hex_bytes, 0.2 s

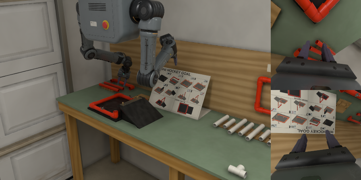R 211 516 1839, 18 83 53, -95 0 33, 64. L -143 772 2186, -29 93 25, -94 -33 13, 41. Base. Camera 873, -1 36 93, 100 4 0

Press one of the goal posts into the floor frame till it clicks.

80080080080080080051978C84F8537D17E14F98FB800800800
